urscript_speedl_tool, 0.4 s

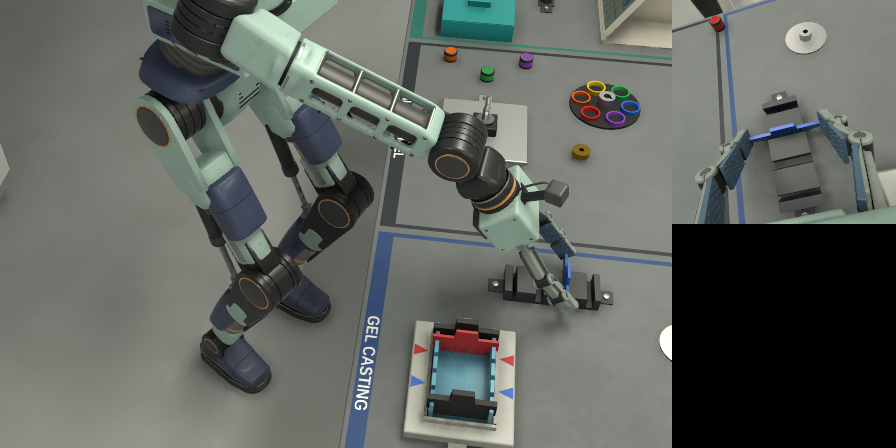R 323 1008 839, 61 79 -9, -14 0 -99, 88. Base. Camera 1850, 0 73 68, 100 0 0

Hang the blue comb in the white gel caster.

speedl(in_tool([0.004, 0.000, -0.004, 0.00, 0.00, 0.00]), a=5)
rq_move(106)
set_base([0.000, 0.000, 0.000])
